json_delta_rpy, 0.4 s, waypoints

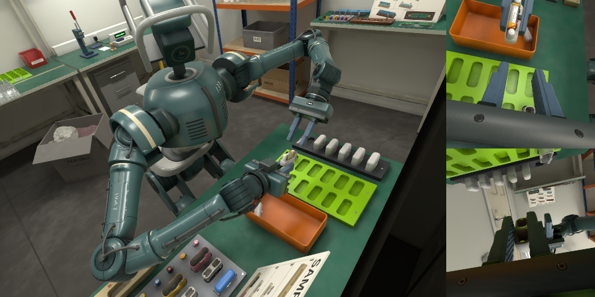R 395 9 138, 0 95 -33, -100 0 -1, 17. L 374 100 157, 0 -77 -64, -100 0 -1, 31. Base. Camera 667 -430 643, -59 50 -63, 73 67 -15

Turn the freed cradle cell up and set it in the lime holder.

{"right": {"position": {"x": -0.5, "y": -0.1, "z": 1.2}, "rotation": {"roll": 0.0, "pitch": 0.3, "yaw": -0.1}, "grip": 0.00}, "left": {"position": {"x": 19.7, "y": -36.2, "z": 36.0}, "rotation": {"roll": -6.1, "pitch": -0.3, "yaw": 0.0}}, "base": {"forward": 0.2, "left": -0.4, "turn_left": 0.0}}
